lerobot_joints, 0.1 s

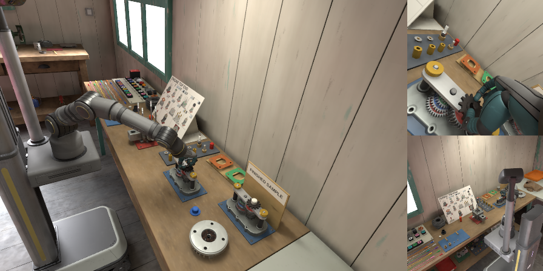R joints 64 50 19 59 19 53 -62, 469 -410 100, -1 3 -100, 100 -2 -1, 10, tips 14 23 91, 15 53 92, 5 38 52. Torso joints 461. Base. Camera 70 -1084 726, 49 71 -51, 85 -53 8
{"j1.pos": 64.2, "j2.pos": 49.8, "j3.pos": 18.6, "j4.pos": 58.9, "j5.pos": 19.4, "j6.pos": 53.0, "j7.pos": -61.8, "grip.pos": 12, "thumb_x.pos": 14.4, "thumb_y.pos": 23.1, "thumb_z.pos": 91.0, "index_x.pos": 15.1, "index_y.pos": 53.3, "index_z.pos": 92.2, "middle_x.pos": 5.2, "middle_y.pos": 37.8, "middle_z.pos": 52.3, "t1.pos": 460.8, "forward.pos": 0.0, "left.pos": 0.0, "turn_left.pos": 0.0}

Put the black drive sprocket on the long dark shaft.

{"j1.pos": 64.1, "j2.pos": 49.4, "j3.pos": 18.4, "j4.pos": 58.2, "j5.pos": 19.2, "j6.pos": 54.0, "j7.pos": -61.3, "grip.pos": 15, "thumb_x.pos": 14.4, "thumb_y.pos": 21.1, "thumb_z.pos": 91.0, "index_x.pos": 15.1, "index_y.pos": 55.3, "index_z.pos": 92.2, "middle_x.pos": 5.2, "middle_y.pos": 37.8, "middle_z.pos": 52.3, "t1.pos": 460.9, "forward.pos": 0.1, "left.pos": 0.1, "turn_left.pos": 0.0}
